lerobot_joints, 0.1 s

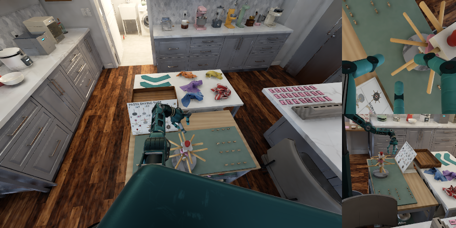R joints 73 47 38 -59 -72 -122, 87 -558 296, -47 3 -88, 54 80 -26, 61, tips 0 -38 153, 33 19 153, -35 20 153. Torso joints 842. Base. Head -75 50. Camera 50 -76 1003, 16 -62 -77, -97 -25 0
{"j1.pos": 73.2, "j2.pos": 47.0, "j3.pos": 37.9, "j4.pos": -59.4, "j5.pos": -71.9, "j6.pos": -122.2, "grip.pos": 41, "thumb_x.pos": 0.0, "thumb_y.pos": -37.8, "thumb_z.pos": 152.8, "index_x.pos": 33.2, "index_y.pos": 19.2, "index_z.pos": 152.7, "middle_x.pos": -34.6, "middle_y.pos": 20.0, "middle_z.pos": 152.9, "t1.pos": 842.3, "forward.pos": 0.0, "left.pos": 0.0, "turn_left.pos": 0.0, "pan.pos": -75.3, "tilt.pos": 50.0}

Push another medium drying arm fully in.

{"j1.pos": 80.7, "j2.pos": 48.3, "j3.pos": 36.4, "j4.pos": -55.1, "j5.pos": -66.7, "j6.pos": -115.6, "grip.pos": 26, "thumb_x.pos": 0.0, "thumb_y.pos": -24.8, "thumb_z.pos": 152.8, "index_x.pos": 22.2, "index_y.pos": 13.2, "index_z.pos": 152.7, "middle_x.pos": -23.6, "middle_y.pos": 14.0, "middle_z.pos": 152.9, "t1.pos": 842.2, "forward.pos": 0.0, "left.pos": 0.0, "turn_left.pos": 0.0, "pan.pos": -75.3, "tilt.pos": 50.0}
